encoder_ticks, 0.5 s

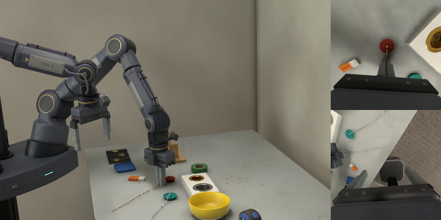R joints -41 42 -2 80 -15 72 46, 441 66 231, 0 0 -100, 0 -100 0, 110. L joints 19 44 5 95 -35 42 -81, 487 317 15, 0 0 -100, 100 -4 0, 1. Torso joints 517. Camera 1654 -884 736, -66 70 -26, 74 67 -6
1585,2530,2029,2953,1876,2864,2570,110,2261,2544,2102,3126,1645,2524,1126,1,517

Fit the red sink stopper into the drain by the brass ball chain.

1585,2529,2029,2955,1876,2863,2570,110,2300,2470,2132,3102,1681,2607,1046,0,517
